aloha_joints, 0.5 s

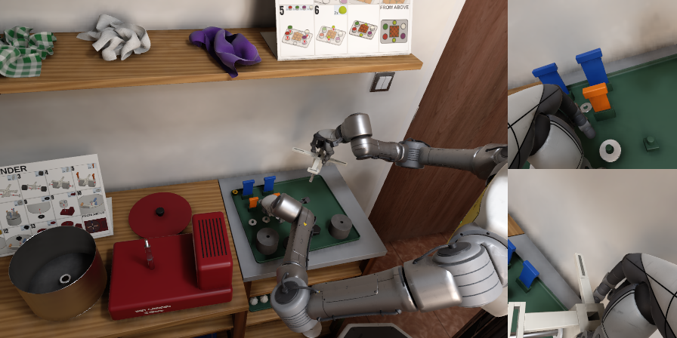R joints 47 28 -43 117 21 -113 74, 631 -116 1062, 0 0 -100, 96 -26 0, 18, tips 15 28 133, 18 77 135, 7 48 68, -11 46 60. L joints 41 36 -62 97 29 -51 62, 658 66 855, -6 -25 -97, -97 26 0, 25, tips 14 -22 134, 16 -80 136, 7 -47 80, -11 -43 71. Torso joints 810. Base. Camera 176 842 1915, 46 -58 -67, -74 -67 7
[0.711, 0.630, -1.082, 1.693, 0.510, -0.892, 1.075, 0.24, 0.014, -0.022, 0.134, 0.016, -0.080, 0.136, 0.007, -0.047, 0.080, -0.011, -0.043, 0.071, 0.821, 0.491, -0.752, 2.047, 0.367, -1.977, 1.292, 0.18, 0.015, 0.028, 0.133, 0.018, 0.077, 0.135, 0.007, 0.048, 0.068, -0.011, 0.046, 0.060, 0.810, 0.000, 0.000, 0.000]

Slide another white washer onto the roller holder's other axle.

[0.701, 0.587, -1.094, 1.657, 0.480, -0.881, 1.076, 0.17, 0.015, -0.026, 0.134, 0.016, -0.074, 0.136, 0.007, -0.047, 0.079, -0.011, -0.043, 0.071, 0.822, 0.491, -0.751, 2.048, 0.367, -1.978, 1.292, 0.03, 0.022, 0.069, 0.115, 0.023, 0.034, 0.116, 0.007, 0.049, 0.068, -0.011, 0.046, 0.061, 0.810, 0.000, 0.000, 0.000]
